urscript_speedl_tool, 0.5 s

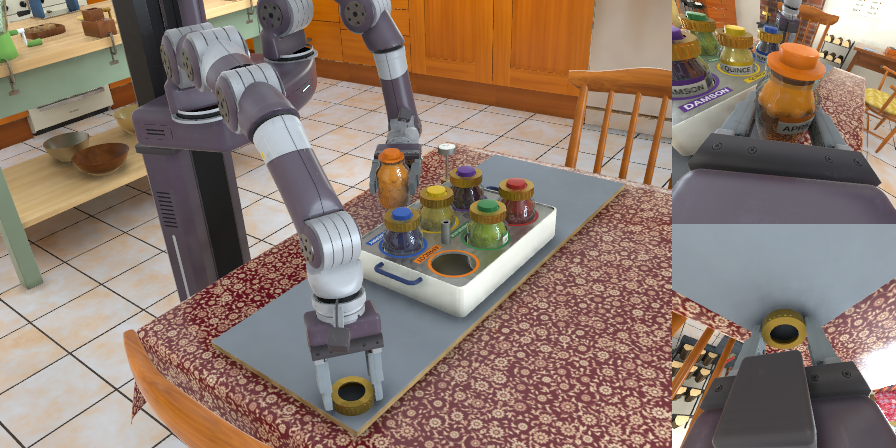R -39 633 672, 3 99 -17, 98 0 18, 58. L 59 580 1194, -21 17 -96, -98 1 21, 69. Base. Camera 660, -5 48 88, 100 10 0

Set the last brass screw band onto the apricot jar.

speedl(in_tool([0.003, 0.001, -0.003, 0.00, 0.00, 0.00]), a=5) # right
rq_move(125) # right
speedl(in_tool([0.000, 0.000, 0.000, 0.00, 0.00, 0.00]), a=5) # left
rq_move(98) # left
set_base([0.000, 0.000, 0.000])
